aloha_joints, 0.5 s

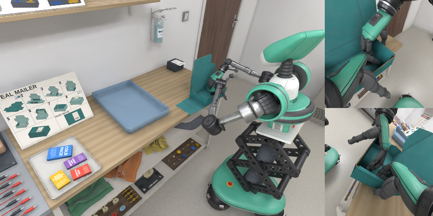R joints 56 40 -38 97 84 -83 -46, 519 -126 814, 1 1 -100, 10 99 1, 35, tips 15 22 124, 21 72 125, 4 72 125, -12 72 122, -28 74 109. L joints 53 29 -54 118 49 -73 57, 431 -66 816, -30 -41 -86, -91 38 14, 96, tips 16 12 123, 21 -96 127, 4 -107 125, -13 -107 122, -28 -104 102. Torso joints 168. Base. Camera -104 1180 1643, 53 -59 -61, -72 -70 5
[0.919, 0.507, -0.944, 2.060, 0.849, -1.279, 0.987, 1.00, 0.016, 0.012, 0.123, 0.021, -0.096, 0.127, 0.004, -0.107, 0.125, -0.013, -0.107, 0.122, -0.028, -0.104, 0.102, 0.971, 0.700, -0.660, 1.699, 1.462, -1.440, -0.809, 0.37, 0.015, 0.022, 0.124, 0.021, 0.072, 0.125, 0.004, 0.072, 0.125, -0.012, 0.072, 0.122, -0.028, 0.074, 0.109, 0.168, 0.000, 0.000, 0.000]

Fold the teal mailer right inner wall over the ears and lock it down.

[0.918, 0.501, -0.948, 2.038, 0.871, -1.298, 0.992, 1.00, 0.016, 0.012, 0.123, 0.021, -0.106, 0.125, 0.003, -0.107, 0.126, -0.019, -0.097, 0.124, -0.028, -0.104, 0.102, 0.967, 0.709, -0.660, 1.695, 1.460, -1.443, -0.821, 0.08, 0.017, 0.045, 0.118, 0.020, 0.058, 0.122, 0.004, 0.064, 0.124, -0.012, 0.066, 0.121, -0.028, 0.066, 0.109, 0.167, 0.000, 0.000, 0.000]
